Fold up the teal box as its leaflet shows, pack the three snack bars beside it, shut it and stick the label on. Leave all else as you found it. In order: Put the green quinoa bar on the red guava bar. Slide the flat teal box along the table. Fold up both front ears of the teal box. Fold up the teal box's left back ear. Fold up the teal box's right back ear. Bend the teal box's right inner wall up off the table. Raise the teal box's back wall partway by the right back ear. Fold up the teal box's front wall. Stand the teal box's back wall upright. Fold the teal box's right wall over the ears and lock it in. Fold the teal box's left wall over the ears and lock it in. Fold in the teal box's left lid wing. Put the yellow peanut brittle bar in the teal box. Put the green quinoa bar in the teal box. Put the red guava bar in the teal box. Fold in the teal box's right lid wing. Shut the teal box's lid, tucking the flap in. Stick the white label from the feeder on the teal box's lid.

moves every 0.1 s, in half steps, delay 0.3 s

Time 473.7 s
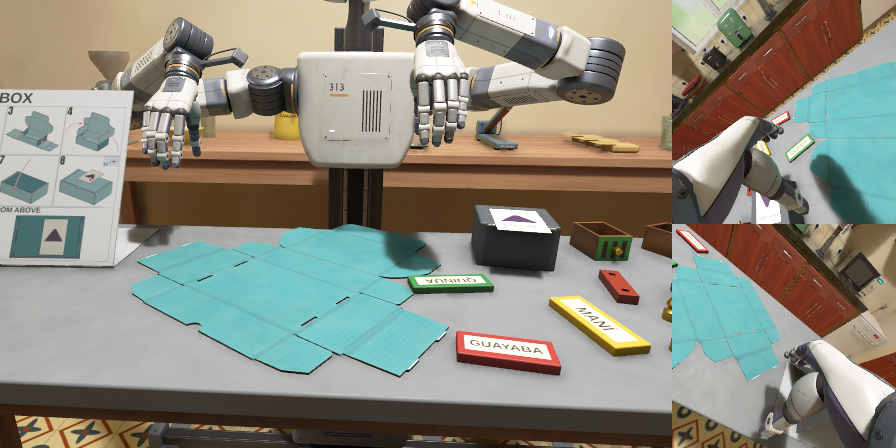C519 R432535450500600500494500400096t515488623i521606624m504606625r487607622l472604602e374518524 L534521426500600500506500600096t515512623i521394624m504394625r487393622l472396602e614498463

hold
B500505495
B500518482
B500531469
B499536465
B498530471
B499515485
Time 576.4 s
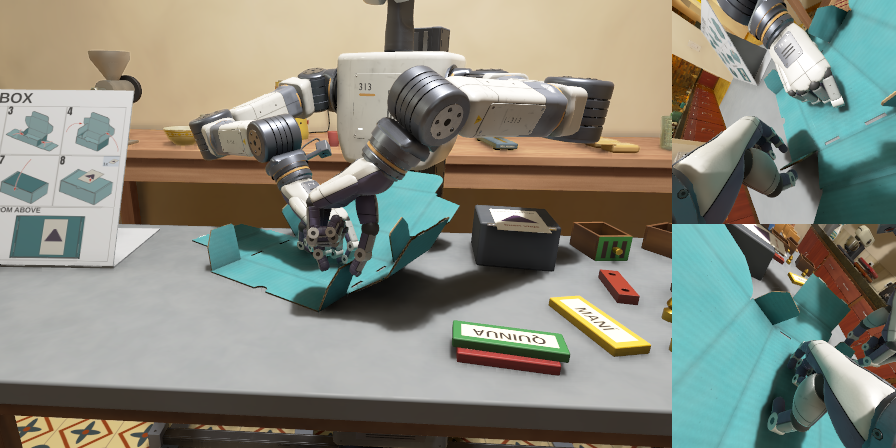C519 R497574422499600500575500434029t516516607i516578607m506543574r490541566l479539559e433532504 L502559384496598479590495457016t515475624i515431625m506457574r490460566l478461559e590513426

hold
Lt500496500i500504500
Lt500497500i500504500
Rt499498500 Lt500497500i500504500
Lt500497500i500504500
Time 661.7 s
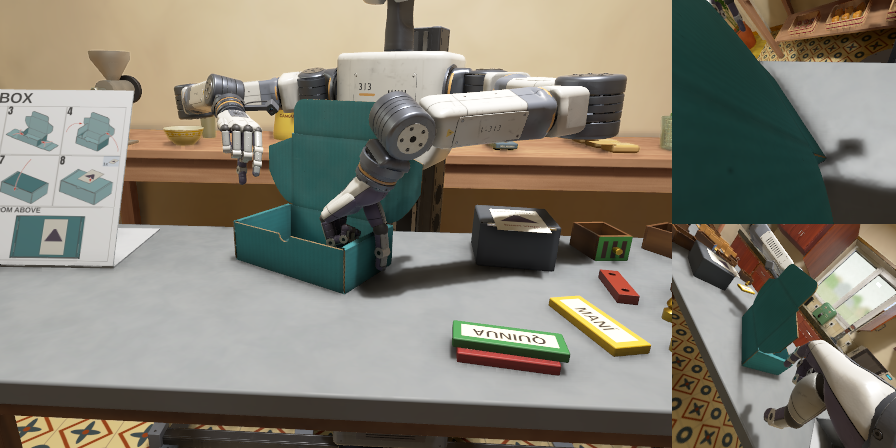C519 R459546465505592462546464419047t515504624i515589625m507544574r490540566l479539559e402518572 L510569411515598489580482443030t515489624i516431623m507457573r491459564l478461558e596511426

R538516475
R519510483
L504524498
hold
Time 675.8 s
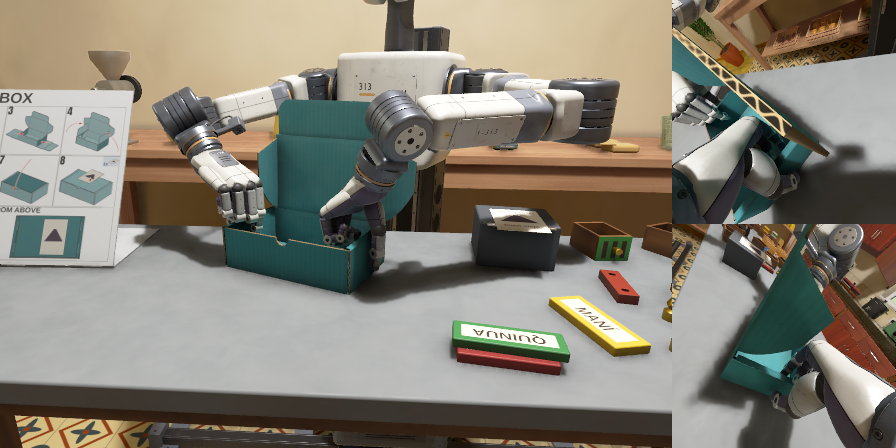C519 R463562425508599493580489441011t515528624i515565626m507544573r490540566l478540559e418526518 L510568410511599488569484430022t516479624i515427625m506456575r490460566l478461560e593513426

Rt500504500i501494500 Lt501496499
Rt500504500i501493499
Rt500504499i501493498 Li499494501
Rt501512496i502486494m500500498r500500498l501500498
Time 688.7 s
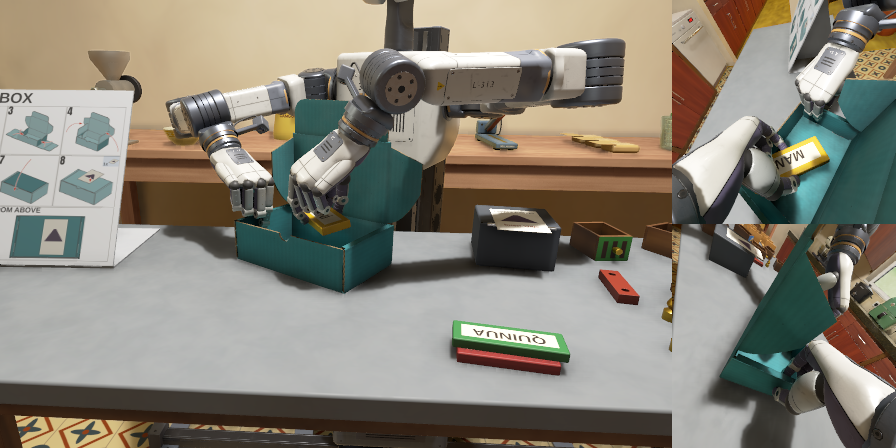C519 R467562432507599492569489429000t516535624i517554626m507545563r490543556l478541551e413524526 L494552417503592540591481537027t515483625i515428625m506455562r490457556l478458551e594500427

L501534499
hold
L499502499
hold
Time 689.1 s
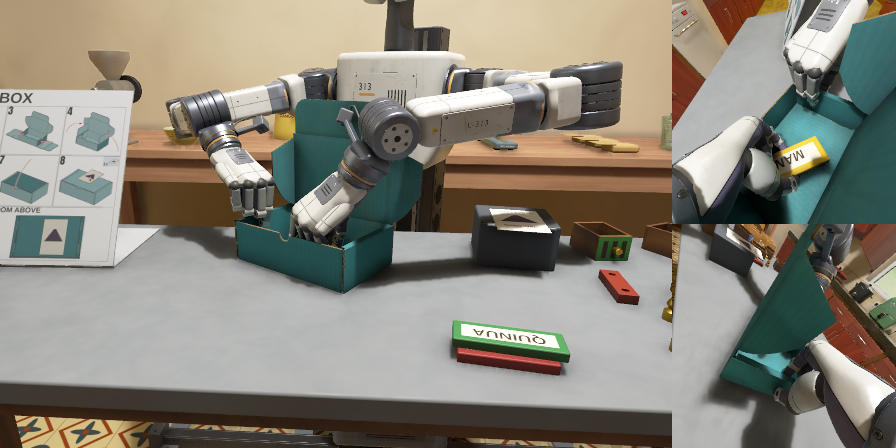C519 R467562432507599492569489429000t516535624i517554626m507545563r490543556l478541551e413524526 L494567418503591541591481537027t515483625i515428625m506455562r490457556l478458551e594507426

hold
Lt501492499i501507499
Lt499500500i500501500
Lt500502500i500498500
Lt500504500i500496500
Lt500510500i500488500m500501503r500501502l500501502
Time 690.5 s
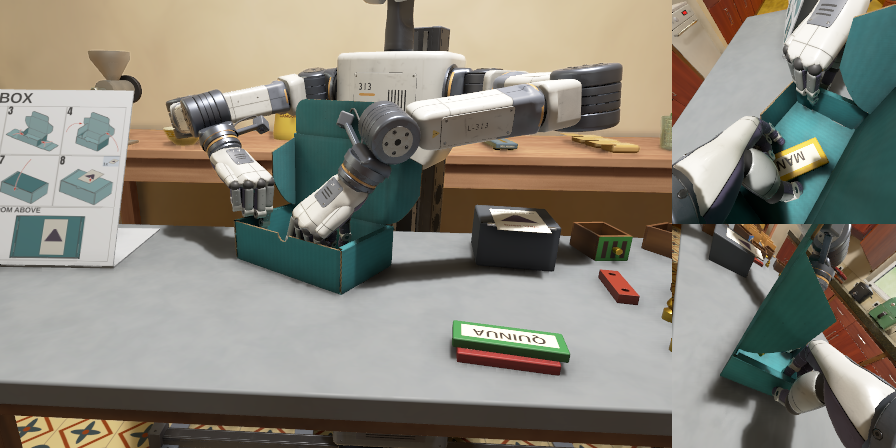C519 R467562432507599492569489429000t517535624i517553626m507545563r490543556l478541551e413524526 L494567418503591540591481537042t515492625i515415626m506456572r490460562l479461558e594508426

L499428458r500500502e486476500
L510450438500494500500r500500502e496484502
L535476428499486501500e521494504
L562492426496478504500e553498509
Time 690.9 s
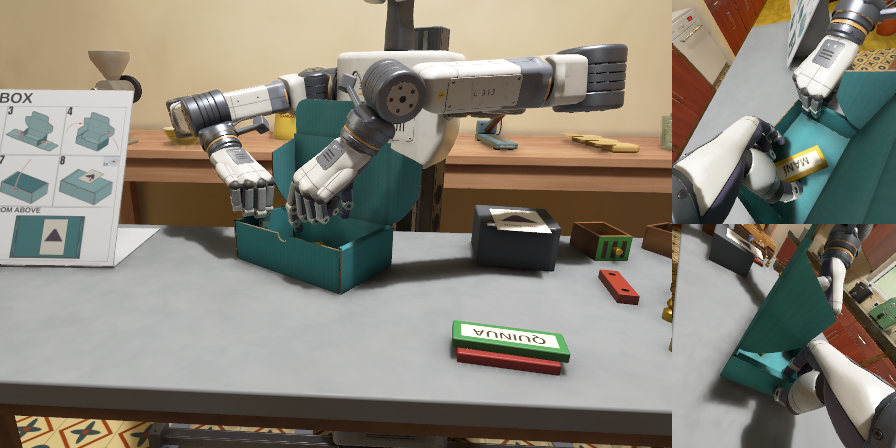C519 R467562432507599492569489429000t517535624i517553626m507545563r490543556l478541551e413524526 L495550413503592540591481537042t515492625i515415626m506456574r490460565l478461559e594500427

L579500432496472504500
L585502434494468503500
L586506436494466503500
L580506436493466504500
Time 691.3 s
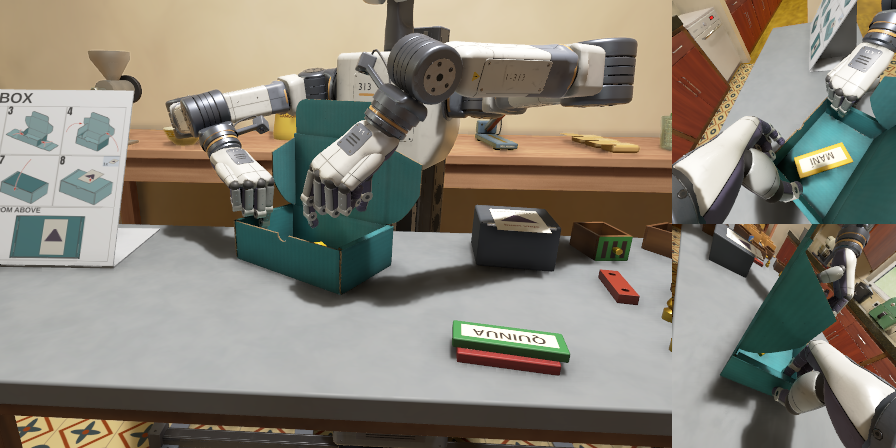C519 R467562432507599492569489429000t517535624i517553626m507545563r490543556l478541551e413524526 L503547401497592539587483547042t515492625i515415626m506456574r490460566l478461559e598500427

L578510436496466504500e556500520
L569512436496466504500
L563516433493466504500
L556518432493466504500
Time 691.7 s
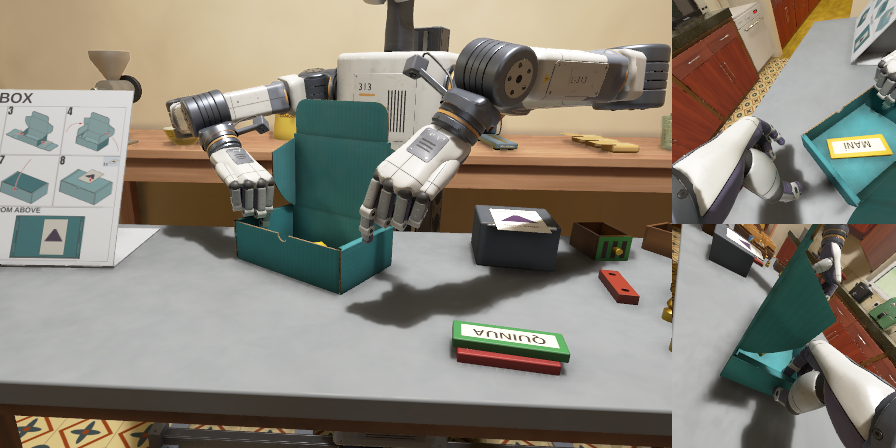C519 R467562432507599492569489429000t517535624i517553626m507545563r490543556l478541551e413524526 L520547388485593533573488567042t515492625i515415626m506456574r490460566l478461559e613501431

L555520431493464504500
L551522432496462504500
L551522432496462504500e513502507
L551522432493464504500e509498505
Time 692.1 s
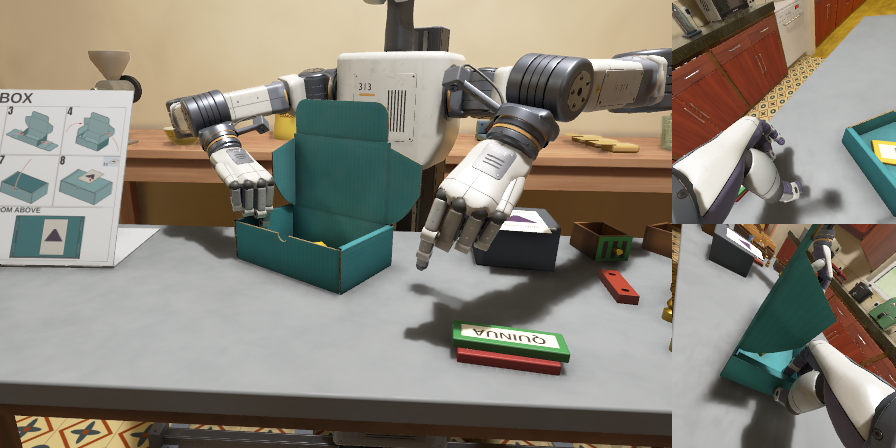C519 R467562432507599492569489429000t517535624i517553626m507545563r490543556l478541551e413524526 L532550374475594524555493583042t515492625i515415626m506456574r490460566l478461559e621502434

L551520432493464504500
L540518447494472503500
L519510471
L504504493500496500500
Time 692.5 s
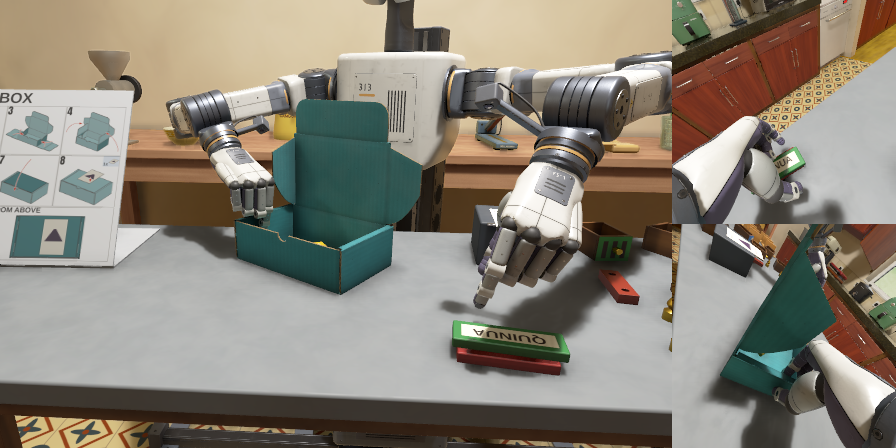C519 R467562432507599492569489429000t517535624i517554626m507545563r490543556l478541551e413524526 L543555360467593513532498595041t515492625i515415626m506456574r490460566l478461559e624503436

L499500499500498500500
hold
hold
hold
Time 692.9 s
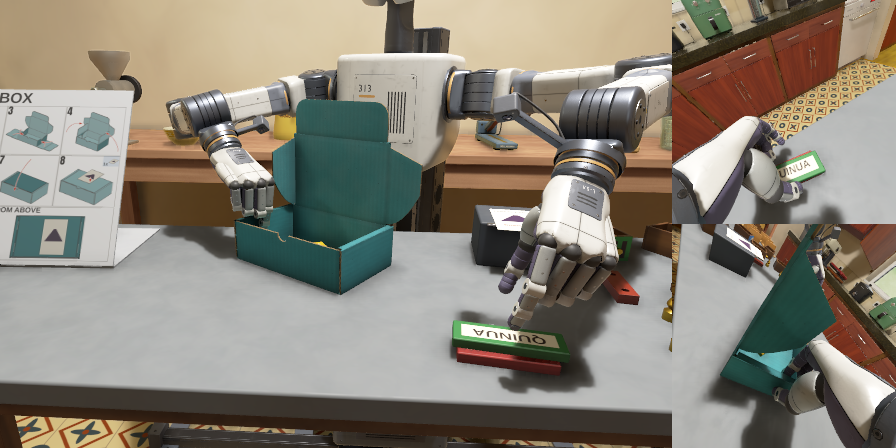C519 R467562432507599492569489429000t517535624i517554626m507545563r490543556l478541551e413525526 L547556355465593508522500597041t515492625i515415626m506456574r490460566l478461559e624504436

Rt504521492i504477489
hold
hold
L501522501500502500500
L503542503500504500500
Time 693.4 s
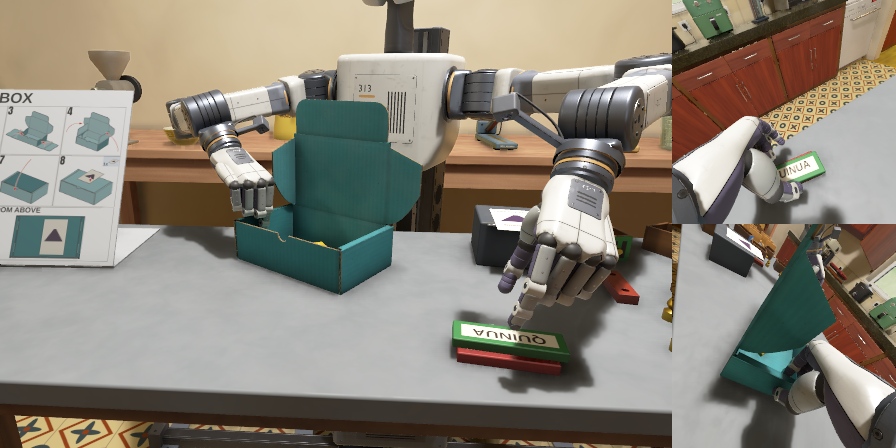C519 R467562432507599492569489429000t516535624i516553626m507545563r490543556l478541551e413525526 L547556354465593508522500598041t515492625i515415626m506456574r490460566l478461559e624503436

L504556504
L506550503500504500500
L503534503
hold
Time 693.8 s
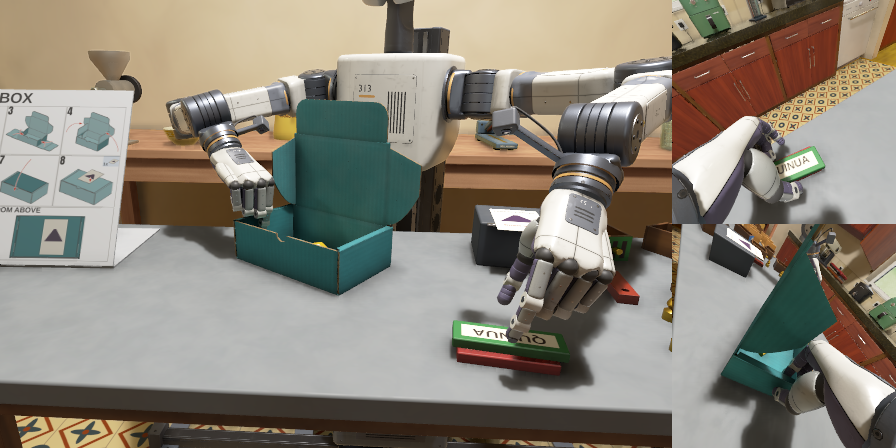C519 R467562432507599492569489429000t516535624i516553626m507545563r490543556l478541551e413525526 L547563355465593509524500597041t515492625i515415626m506456574r490460566l478461559e625506436

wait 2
Lt500496500i500504500
hold
Li500504500
Lt500497500i500505500
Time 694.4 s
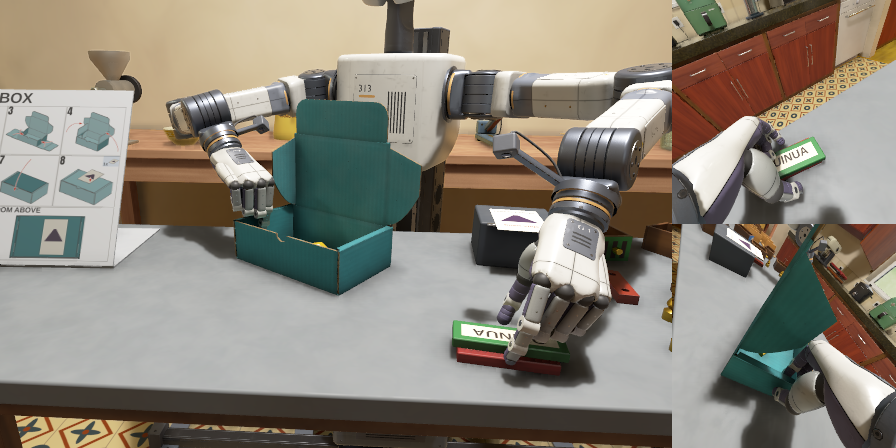C519 R467562432507599492569489429000t516535624i516553626m507545563r490543556l478541551e413525526 L548567356465593509525500597041t515492625i515415626m506456574r490460566l478461559e625508436

Lt500497500i500505500
Lt500497500i500505500
Lt500496500i500506500
Lt500496500i500506500
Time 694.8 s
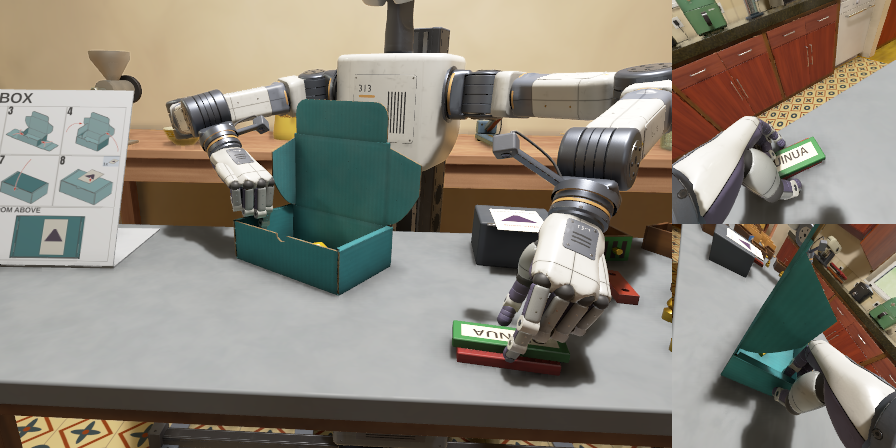C519 R467562432507599492569489429000t516535624i516553626m507545563r490543556l478541551e413525526 L548567356465593509525500597035t515488625i515420626m506456574r490460566l478461559e625508436

Lt500496500i500506500
Lt500495500i500506500
Lt500495500i500506500
Lt500497499i500504499
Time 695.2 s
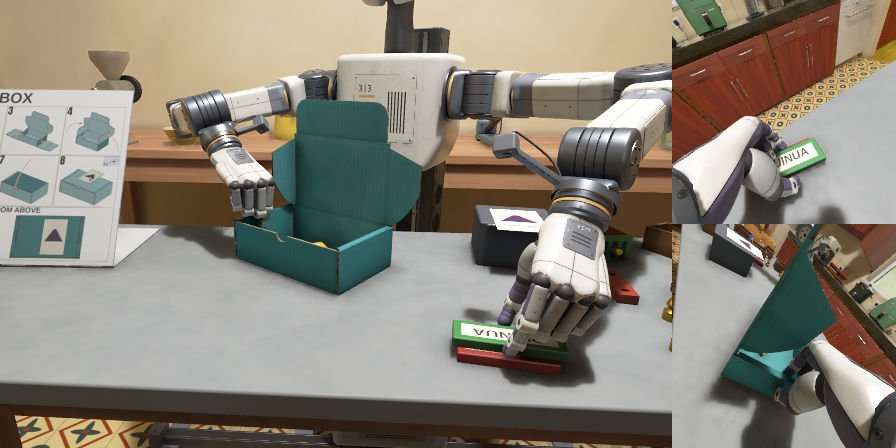C519 R467562432507599492569489429000t516535624i516553626m507545563r490543556l478541551e413525526 L548567356465593509525500597028t515484625i515426626m506456574r490460566l478461559e625508436

Rt503521492 Lt500492499i501509498m500500498r500500498l500500499
Lt501486497i502514496m500500497r500500497l501500497
Lt501485497i502515496m500500497
Lt501484497i502515496m500500497r500500497
Li502515496m500500497r500500497l501499498
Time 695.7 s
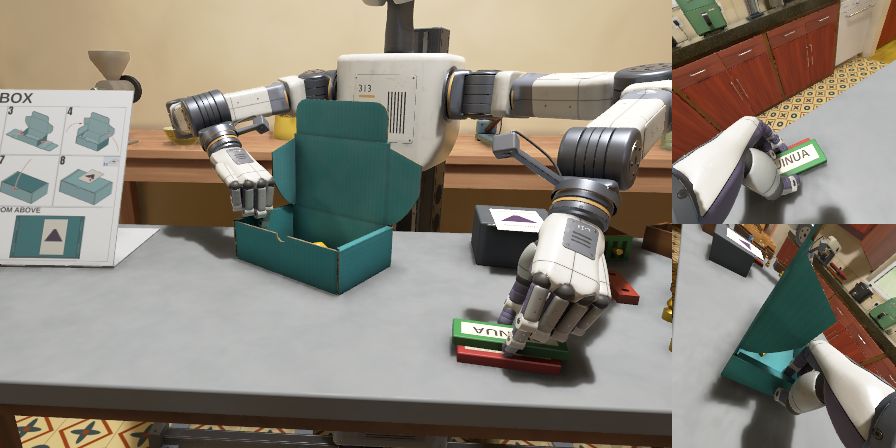C519 R467562432507599492569489429000t516535624i516553626m507545563r490543556l478541551e413525526 L548567356465593509525500597024t515482624i515430626m506456574r490460565l478461559e625508436

Lm500500497l501499498
Lm500500497r500500497l500500498
L499496499t502484497m500500497l500500498
L494474503501502499500m500500497r500499497l500500498
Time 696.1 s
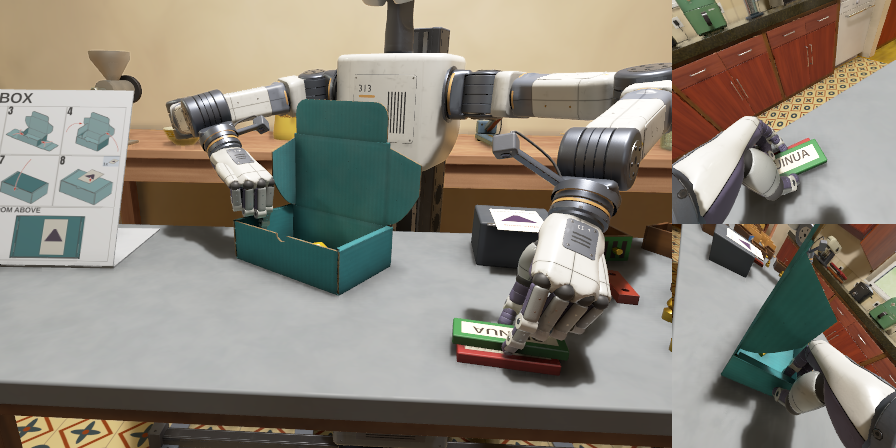C519 R467562432507599492569489429000t516535624i516553626m507545563r490543556l478541551e413525526 L548567356465593509525500597023t515481624i515431625m506456569r490460561l479460555e625508436

L488452510501508499500
L468448530503520497500m500500497l500499498
L452458551504530496500r499499498e494484497
L441468559506536494500e484480493
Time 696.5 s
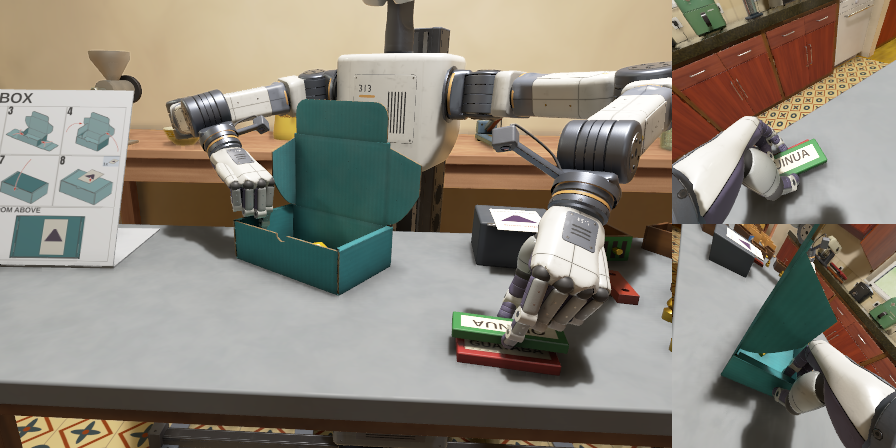C519 R467562432507599492569489429000t516535624i516553626m507545563r490543556l478541551e413525526 L547563356465593510526500597023t515481624i515431625m507456566r490459558l479460553e625507436

L438470562507538496500
L438472562507540496500m500499499r500498499l500499499
L436472564507540496500
L434476564507538493500
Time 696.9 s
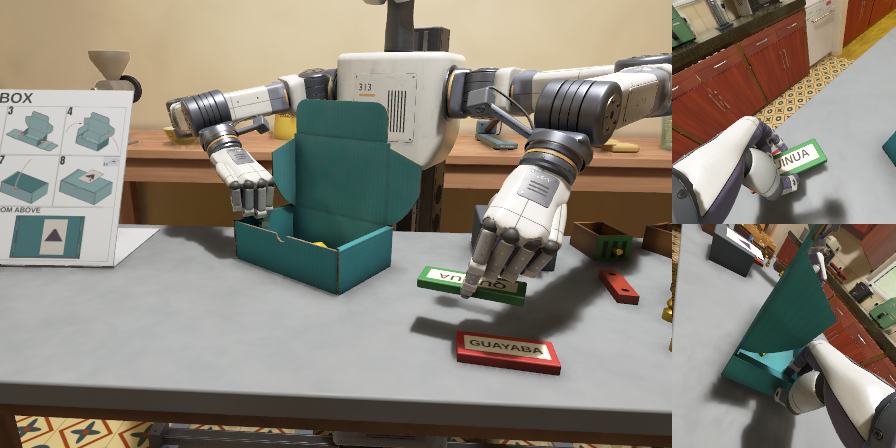C519 R467563432507599492569489429000t516535624i516553626m507545563r490543556l478541551e413524526 L538555367471594519546496589023t515481624i515431625m507456563r490458556l478459551e624503436

L428480564506538494500
L421484566507538496500e449488481
L417490567507536496500e443488482
L414494567507536496500e433492480
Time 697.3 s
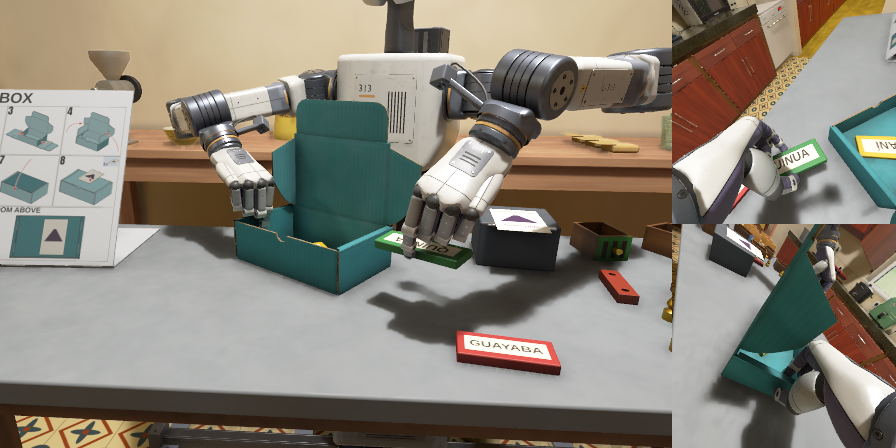C519 R467562432507599492569489429000t516535624i516553626m507545563r490543556l478541551e413525526 L525549381482594530568490573023t515481624i515431625m507455562r490457556l478458551e618502433

L411500567507536496500e426498482
L410502569506534494500e419500484
L414504573506530494500e425498489
L441512579504522498500
